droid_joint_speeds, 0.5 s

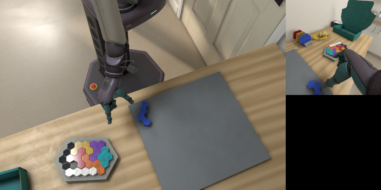R joints 52 31 17 136 23 -35 26, 408 -249 120, 51 8 -86, 15 -99 0, 65, tips 15 -9 124, 15 98 126, 6 43 74, -10 40 66, -21 39 60. Torso joints 730. Base. Camera 740 -391 1049, -33 24 -91, 59 81 0

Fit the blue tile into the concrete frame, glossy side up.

[0.40, 0.17, 0.23, 0.05, -0.95, 0.02, 0.01, 0.32, 0.000, 0.000, 0.000, 0.000, 0.000, 0.000, 0.000, 0.000, 0.000, 0.000, 0.000, 0.000, 0.000, 0.000, 0.000, 0.000, 0.000, 0.000, 0.000]
